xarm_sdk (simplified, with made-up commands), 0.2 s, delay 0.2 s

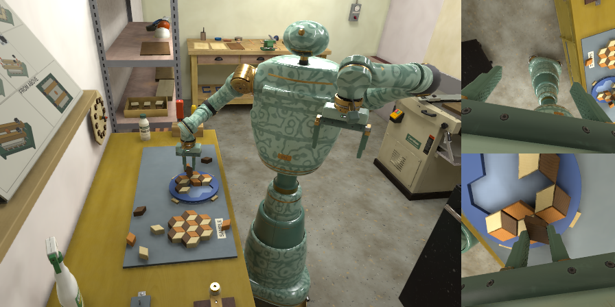R 223 -423 103, -1 0 -100, 35 -94 0, 29. L 481 200 502, 0 0 -100, 0 -100 0, 110. Base. Camera 1299 205 935, -80 -31 -52, -39 92 4
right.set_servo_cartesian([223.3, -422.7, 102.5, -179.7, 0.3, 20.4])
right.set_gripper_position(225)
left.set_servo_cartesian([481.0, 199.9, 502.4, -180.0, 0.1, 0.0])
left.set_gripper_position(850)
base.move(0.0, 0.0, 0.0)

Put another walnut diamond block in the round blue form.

right.set_servo_cartesian([266.4, -397.0, 93.0, -179.7, 0.3, 2.9])
right.set_gripper_position(164)
left.set_servo_cartesian([480.9, 200.1, 502.5, -180.0, 0.1, 0.0])
